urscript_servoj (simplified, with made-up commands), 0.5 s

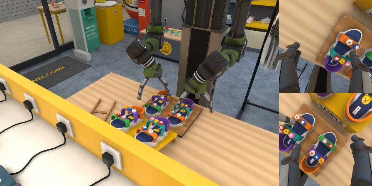R joints -18 -3 113 46 -106 70, 427 -2 115, 27 26 -93, 71 -71 1, 126, tips 0 -75 146, 12 74 146, -12 74 147. L joints 3 -14 124 33 -94 118, 384 189 98, -3 7 -100, 41 -91 -8, 126, tips 0 75 146, 12 -74 146, -12 -74 146. Torso joints 727. Base. Camera 1102 438 691, -64 -51 -57, -60 80 -3
right: servoj([-0.3199, -0.0535, 1.9700, 0.8087, -1.8427, 1.2216])
right: rq_move(0)
right: set_thumb([0.000, -0.075, 0.146])
right: set_index([0.012, 0.074, 0.146])
right: set_middle([-0.012, 0.074, 0.147])
left: servoj([0.0593, -0.2451, 2.1593, 0.5777, -1.6483, 2.0550])
left: rq_move(0)
left: set_thumb([0.000, 0.075, 0.146])
left: set_index([0.012, -0.074, 0.146])
left: set_middle([-0.012, -0.074, 0.146])
set_torso([0.727])
set_base([0.000, 0.000, 0.0000])

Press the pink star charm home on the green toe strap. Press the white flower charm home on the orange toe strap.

right: servoj([-0.2992, -0.0482, 1.9832, 0.6406, -1.7011, 1.9497])
right: set_thumb([0.000, -0.076, 0.145])
right: set_middle([-0.012, 0.074, 0.146])
left: servoj([0.0611, -0.2443, 2.1572, 0.5793, -1.6478, 2.0536])
left: set_middle([-0.012, -0.074, 0.147])
